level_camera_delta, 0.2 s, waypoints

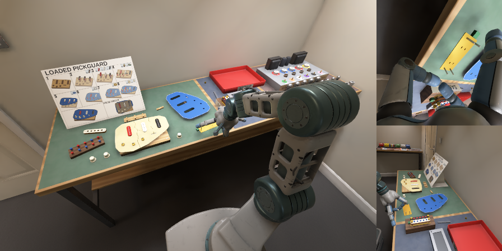R 170 608 588, -4 87 49, -14 -49 86, 3, tips 0 -11 127, 122 0 139, 0 11 127, -121 0 141. Base. Head -13 47. Camera 647, 0 73 69, 100 0 0

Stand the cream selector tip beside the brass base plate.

R501494501505482489498t500501499i500500500m500499499r501500501
